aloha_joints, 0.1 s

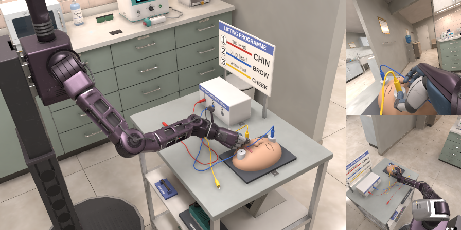R joints 19 41 -21 78 -27 -51 144, 590 -453 88, 86 -8 -50, 1 -99 16, 13, tips 15 21 91, 14 57 91, 6 36 62, -8 34 55, -18 33 49. Torso joints 733. Base. Camera -94 -1254 938, 36 74 -57, 87 -48 -8
[0.326, 0.714, -0.367, 1.354, -0.468, -0.893, 2.518, 0.16, 0.015, 0.021, 0.091, 0.014, 0.057, 0.091, 0.006, 0.036, 0.062, -0.008, 0.034, 0.055, -0.018, 0.033, 0.049, 0.733, 0.000, 0.000, 0.000]

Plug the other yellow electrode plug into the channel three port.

[0.279, 0.847, -0.413, 1.498, -0.316, -0.983, 2.357, 0.14, 0.015, 0.022, 0.091, 0.014, 0.057, 0.092, 0.006, 0.036, 0.061, -0.008, 0.034, 0.055, -0.018, 0.033, 0.049, 0.734, 0.000, 0.000, 0.000]
